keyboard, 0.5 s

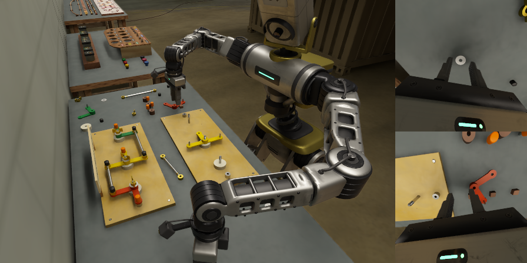R -103 576 1061, 0 100 -1, -49 1 87, 37. L 14 607 337, -1 100 0, 12 0 99, 40. Base. Camera 1496, -1 58 82, 100 1 0

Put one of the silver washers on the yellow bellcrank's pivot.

R> a11 f15 w26
